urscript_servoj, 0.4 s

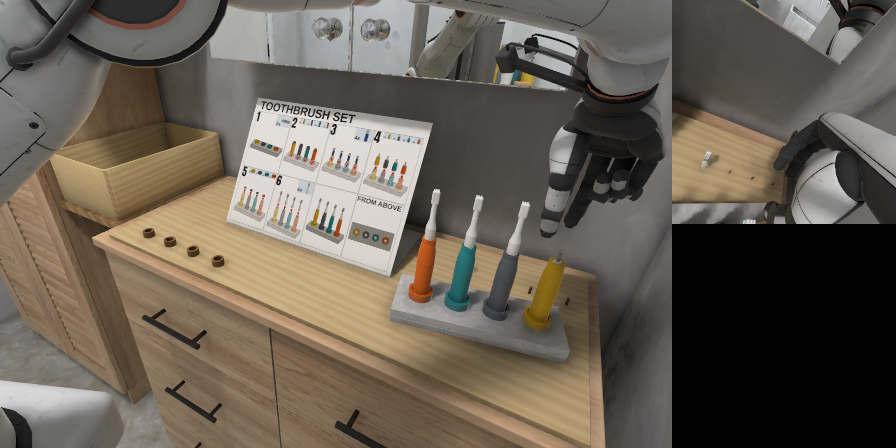R joints 66 43 55 1 64 -50, 448 -671 195, -4 8 -100, 77 -63 -8, 45, tips 21 33 177, 34 100 178, 8 99 177, -14 57 94, -30 56 85. Torso joints 520. Camera -77 -392 455, 87 9 -49, 11 -99 2
servoj([1.1453, 0.7517, 0.9520, 0.0220, 1.1224, -0.8813])
rq_move(171)
set_thumb([0.021, 0.033, 0.177])
set_index([0.034, 0.100, 0.178])
set_middle([0.008, 0.099, 0.177])
set_ring([-0.014, 0.057, 0.094])
set_little([-0.030, 0.056, 0.085])
set_torso([0.520])

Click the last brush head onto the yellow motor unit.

servoj([1.1066, 0.8996, 0.8044, 0.0915, 1.2749, -1.1767])
set_ring([-0.014, 0.057, 0.093])
set_little([-0.030, 0.055, 0.084])
